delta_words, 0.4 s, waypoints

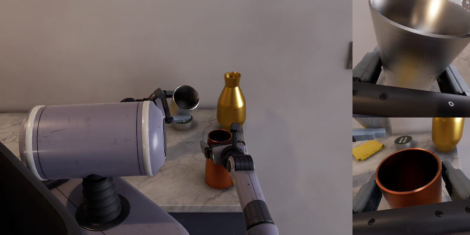R 105 711 1051, -20 26 95, 98 -1 21, 94. L -6 664 1224, 85 23 48, 22 67 -71, 82. Camera 857, -2 50 86, 100 4 0

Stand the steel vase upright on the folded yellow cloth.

R right 3 up 5 near 17 tipaway 0 L left 100 down 22 away 81 tipnear 14 ccw 17 tipright 13 close 10
